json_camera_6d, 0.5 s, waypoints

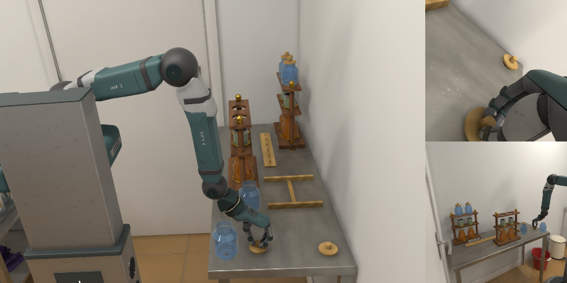R 139 308 1216, 9 90 43, 98 0 -21, 11, tips 15 32 125, 24 59 126, 6 56 125. Base. Camera 847, -9 -90 -43
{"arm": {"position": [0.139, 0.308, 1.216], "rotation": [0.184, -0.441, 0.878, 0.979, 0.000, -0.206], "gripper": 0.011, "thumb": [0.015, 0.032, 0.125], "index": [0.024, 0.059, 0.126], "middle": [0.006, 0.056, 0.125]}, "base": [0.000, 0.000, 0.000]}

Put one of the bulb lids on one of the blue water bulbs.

{"arm": {"position": [0.134, 0.287, 1.205], "rotation": [0.184, -0.441, 0.878, 0.979, 0.000, -0.206], "gripper": 0.000, "thumb": [0.016, 0.043, 0.122], "index": [0.023, 0.053, 0.124], "middle": [0.006, 0.054, 0.124]}, "base": [0.000, 0.000, 0.000]}
